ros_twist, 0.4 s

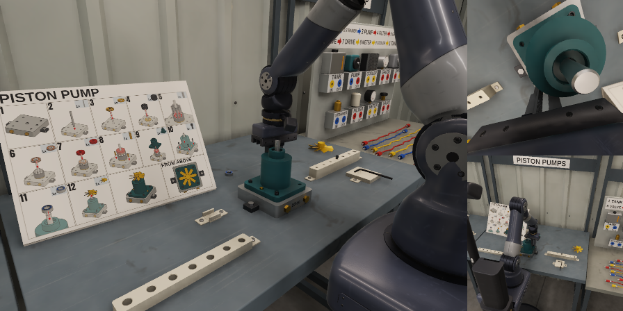R 452 -35 56, 0 0 -100, 16 99 0, 13. Base. Camera -19 519 352, 70 -62 -34, -66 -75 1

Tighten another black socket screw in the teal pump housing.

twist: {linear: {x: -0.002, y: -0.005, z: -0.001}, angular: {x: 0.00, y: 0.00, z: -1.39}}
gripper: {position: 0.000}
cmd_vel: {linear: {x: 0.000, y: 0.000}, angular: {z: 0.000}}
